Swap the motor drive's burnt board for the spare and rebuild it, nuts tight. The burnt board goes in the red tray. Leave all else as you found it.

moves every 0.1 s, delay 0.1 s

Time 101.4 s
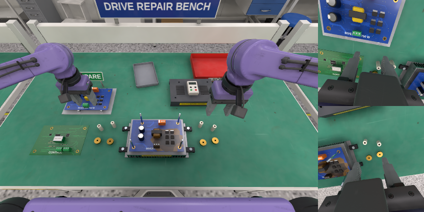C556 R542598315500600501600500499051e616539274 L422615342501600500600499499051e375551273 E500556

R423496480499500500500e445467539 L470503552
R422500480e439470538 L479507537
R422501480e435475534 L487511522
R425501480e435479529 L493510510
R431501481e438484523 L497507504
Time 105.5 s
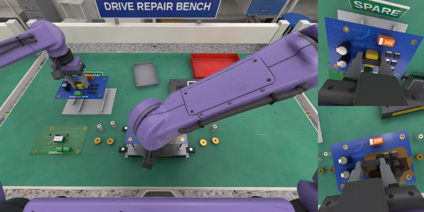C556 R497600307500589545600500500039e573513284 L418605354501600500600499500040e381546278 E500556

R536489545e544517502 L560479464
R545496556e549525504 L566492460
R549499561e550529503 L568497459
R551500562e546531500 L569499457
R552500563e542531499 L568499457
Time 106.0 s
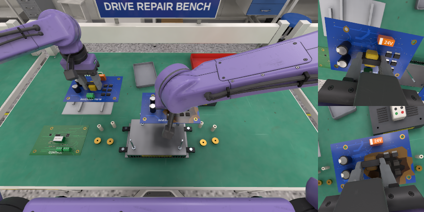C556 R511597326499589545600500500039e592523285 L441598340500600500600500500040e384539279 E500556

R552500563e536530498 L568499457
R552500564e530528499 L568500457
R552500564e523526500 L569500457
R552500565e518524501 L569500457
R552500564e513522503 L568500457
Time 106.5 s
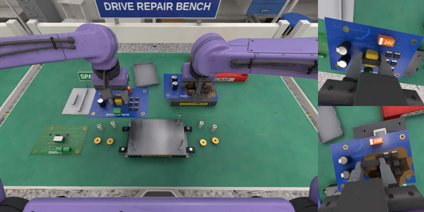C556 R532597352500589545600500500039e604534285 L469598323500600500600500499040e397530286 E500556

R552499564e508521506 L567501457
R551498564e503519509 L560503461
R551498565e498518512 L550507467
R550499565e493517515 L534512478
R550499565e488518519 L520515487
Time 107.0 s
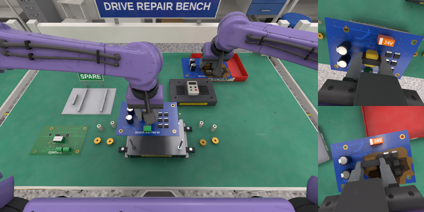C556 R553597378500590544600500500039e604542289 L492599308500600500600500499040e414524291 E500556

R549500565 L509512494
R548504563
R544517558
R538533550 L500500499
R527552535
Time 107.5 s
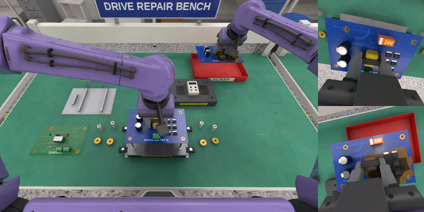C556 R573600403500590544600500500039e595551299 L496603306500600500600500499040e417524293 E500556

R515565521e486538515
R506567510
R500562503
R498547501
R497534500
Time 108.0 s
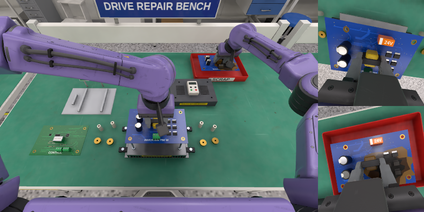C556 R579625410500589545600500500039e591564303 L496603306500600499600500499040e416524292 E500556

R497522500
R498515499
R499508499
hold
hold
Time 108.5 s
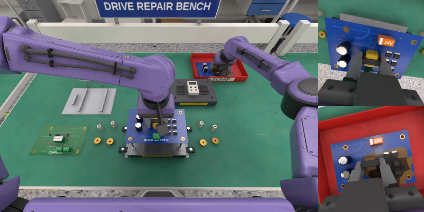C556 R578633410500589545600500500039e590567304 L496603306500600499600500499040e417524293 E500556

hold
hold
L499501500
L499503499
L499505499501500500500
L500506499
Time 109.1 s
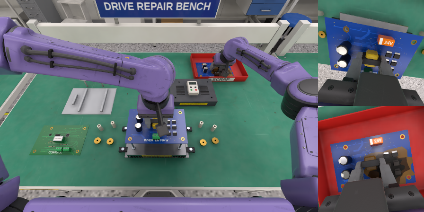C556 R578633410500589546600500500039e590567304 L496604306500600500600500499040e417525293 E500556

L500506500
L500506500
L500506500
L500507500
L500507499
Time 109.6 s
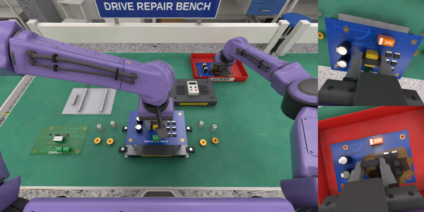C556 R578633410500589546600500500039e590567304 L496607306500600500600500499040e417525294 E500556

L500506499
L499506500
L499505500
L500504500
hold
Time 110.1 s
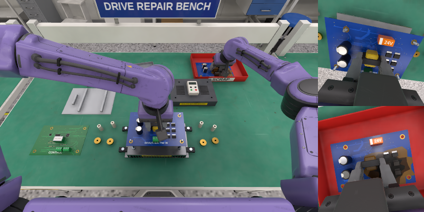C556 R578633410500589546600500500039e590567304 L496610306500600500600500499040e418526294 E500556

hold
hold
R500501500500500500511 L500504500e500505504
R500500500 L499511500
R500496500 L499521500
R500489500 L500528499
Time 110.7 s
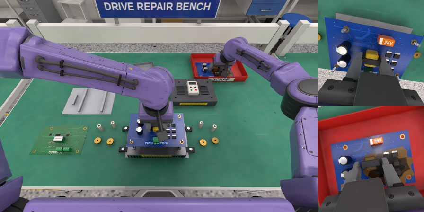C556 R578634411500589546600500500050e590567304 L496612306500600500600500499040e418528296 E500556

R500477500 L500529499e507513510
R500467500 L500526499
R500459500 L500520500
R499458499 L499514500
R500464499e503488497 L500508500
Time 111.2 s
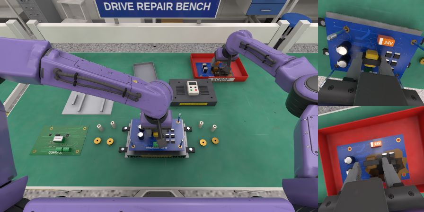C556 R578623411500589546600500500050e591561303 L496623306500600500600500499040e420532299 E500556

R500474499
R500486500 L500501499
R500493500
hold
hold
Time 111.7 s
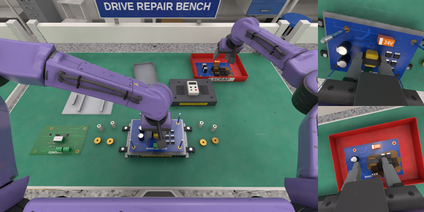C556 R578614410500589546600500500050e592559303 L496624306500600500600500499040e421532299 E500556

hold
hold
R499500494499500500482 L500500500500500500511
R497500485498500500500 L500499500
R493499469495500500500 L500493500
R489499454493500500500 L500484500
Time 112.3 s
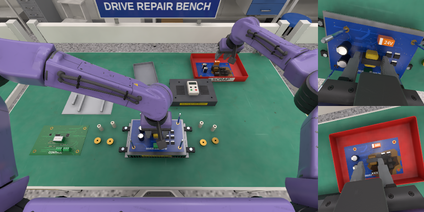C556 R578614409500589545600500500032e593558302 L496624306500600500600500499051e421532299 E500556

R485498440491500500500e535482472 L500466500e492487490
R483499430490500500500e536483469 L499451500e489481484
R482498424489500500500e534485467 L495442501e484479480
R481499422488500500500e530487468 L487443502500500500482e479481478
R481498421487500500500e526489469 L469457505e465491477
